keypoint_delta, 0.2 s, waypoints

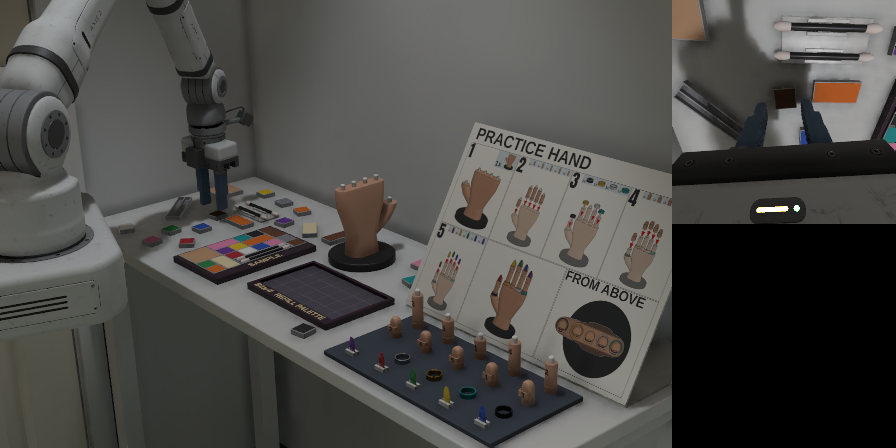R -260 701 1996, 0 100 0, 72 0 -69, 38. Base. Camera 737, -1 35 93, 100 4 0

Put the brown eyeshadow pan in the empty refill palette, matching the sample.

R500503500501501501501501501 B500500500
